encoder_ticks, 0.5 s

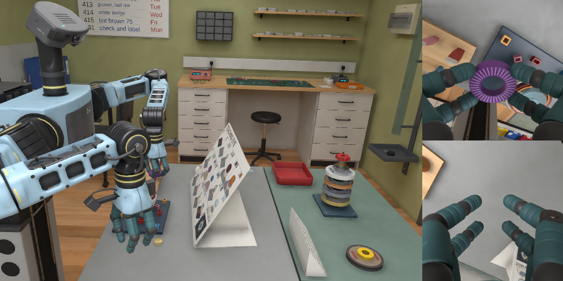R joints 117 91 -104 131 99 -100 -89, 340 -337 200, 0 0 -100, -64 77 0, 24, tips 19 -20 132, 19 20 131, -19 20 131, -19 -20 131. L joints 104 49 -108 139 -90 79 27, 309 129 115, 1 1 -100, 48 -88 0, 32, tips 19 24 109, 19 -24 109, -19 -24 109, -19 25 110. Torso joints 728. Base. Camera 493 -916 638, 1 94 -34, 100 0 3
3382,3084,869,3538,3170,905,1034,24,19,-20,132,19,20,131,-19,20,131,-19,-20,131,3232,2603,820,3625,1024,2943,2354,32,19,24,109,19,-24,109,-19,-24,109,-19,25,110,728,0,0,2048

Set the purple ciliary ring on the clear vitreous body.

3382,3084,869,3539,3171,905,1035,24,19,-20,132,19,20,132,-19,20,131,-19,-21,131,3196,2357,859,3555,1029,2916,2533,17,19,22,109,19,-21,107,-19,-20,108,-19,20,108,728,0,0,2048
